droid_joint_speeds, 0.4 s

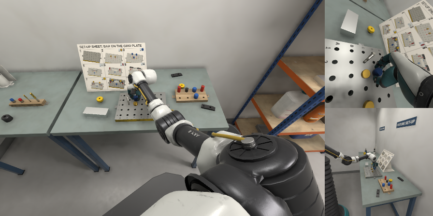R joints 42 8 55 24 -65 -31, 645 -262 44, 0 0 -100, 92 39 0, 23, tips 14 27 124, 24 65 126, 6 66 125, -10 43 56, -22 42 51. Torso joints 441. Base. Head -35 50. Camera 56 -48 679, 52 -37 -77, -58 -81 0

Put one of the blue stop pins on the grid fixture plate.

[-0.06, 0.09, 0.36, 0.05, -0.29, 0.09, 0.56, 0.002, -0.021, 0.000, -0.001, 0.030, -0.002, 0.001, 0.025, 0.001, 0.000, -0.006, 0.012, -0.001, -0.001, 0.007, 0.000, 0.000, 0.000, 0.000, 0.00, 0.00]
